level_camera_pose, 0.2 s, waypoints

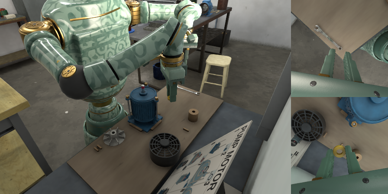R 70 366 514, 2 100 -1, -18 1 98, 25. L 149 367 778, -1 100 0, -99 -1 10, 19. Base. Camera 553, -3 58 81, 100 5 0
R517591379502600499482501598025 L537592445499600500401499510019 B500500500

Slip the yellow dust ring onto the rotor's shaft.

R507586386500600500482500598016
